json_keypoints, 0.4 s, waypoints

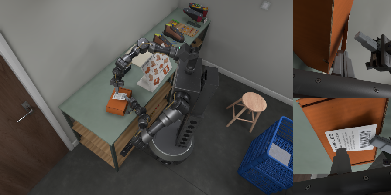R 598 52 127, 0 34 -94, -100 2 0, 0. L 514 65 95, 80 -59 -13, 16 0 99, 0. Base. Camera 195 1020 1443, 8 -59 -80, -97 -22 6
{"right": {"points": [597.3, 11.6, 239.9, 607.8, 51.8, 126.8, 587.8, 52.1, 126.9]}, "left": {"points": [418.7, 135.2, 110.3, 516.0, 64.5, 104.9, 512.8, 64.5, 85.0]}, "base": [0.0, 0.0, 0.000]}

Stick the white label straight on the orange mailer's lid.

{"right": {"points": [609.7, 21.1, 203.5, 620.4, 61.3, 90.5, 600.1, 61.6, 90.5]}, "left": {"points": [418.5, 135.0, 110.5, 515.8, 64.3, 105.2, 512.6, 64.3, 85.4]}}
